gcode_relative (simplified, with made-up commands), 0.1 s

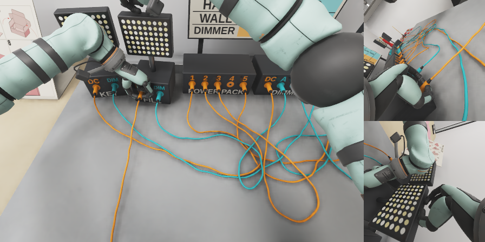R 685 84 1039, 53 -21 -82, 38 93 1, 4, tips 14 27 89, 15 52 90, 5 37 61. L 615 120 836, 2 -1 -100, 12 99 -1, 0, tips 19 -30 90, 16 -47 91, 6 -37 53. Base. Head 0 34. Camera 238 1 1205, 62 0 -79, 0 -100 0

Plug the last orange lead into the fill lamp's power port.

T1 G91 G1 X0.0 Y0.0 Z0.0 A0.0 B0.0 C0.0 S7.3
T2 G91 G1 X0.0 Y0.0 Z0.0 A0.0 B0.0 C0.0 S0.0
